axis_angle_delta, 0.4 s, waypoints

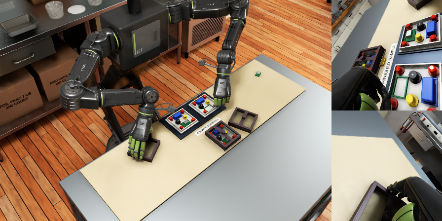R 447 -295 39, 0 0 -100, 49 -87 0, 96, tips 14 -14 122, 21 105 124, 4 105 126, -13 105 122, -28 100 105. L 471 110 42, 0 0 -100, -65 76 0, 0, tips 18 -39 107, 19 -52 108, 6 -43 74, -10 -40 66, -21 -39 60. Base. Camera 1146 -780 1122, -53 45 -72, 65 76 0

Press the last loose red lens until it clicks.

right position: 0.0 0.0 -0.1; rotation: 0.57 0.82 0.06 0.1; gripper: 8.9; thumb: 0.0 0.8 0.2; index: 0.0 -0.2 0.1; middle: 0.0 -0.2 0.0; ring: 0.0 -0.1 0.0; little: 0.0 0.0 0.0
left position: -0.1 0.0 -1.6; rotation: 0.72 0.69 -0.02 0.2; thumb: 0.2 -1.8 -1.3; index: 0.4 1.7 -1.3; middle: 0.0 0.0 -0.2; ring: 0.0 0.0 -0.2; little: 0.1 0.0 -0.2
base: 0.0 0.0 0.0
